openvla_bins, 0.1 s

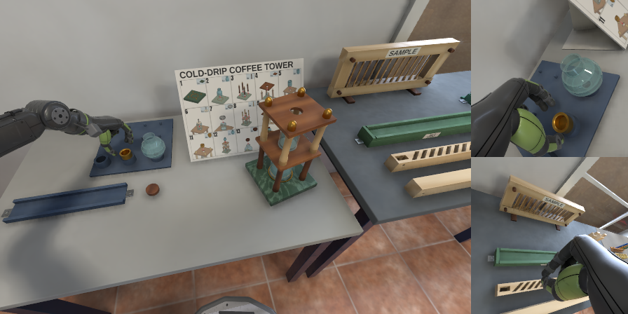R 491 -171 428, 0 67 75, 37 -69 62, 0, tips 14 41 123, 18 52 126, 7 44 68, -10 41 61, -22 40 55. L -369 -35 698, 0 66 76, -40 69 -60, 45, tips 14 -17 124, 24 -76 125, 6 -77 125, -10 -41 66, -21 -39 60. Base. Camera 1304, 0 -66 -75

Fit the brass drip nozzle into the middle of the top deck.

128 128 128 128 128 128 0 128 128 128 128 128 128 128 128 128 128 128 128 128 128 128 128 128 128 128 128 128 119 128 128 128 128 128 128 128 128 128 128 128 128 128 128 128 128 128 128
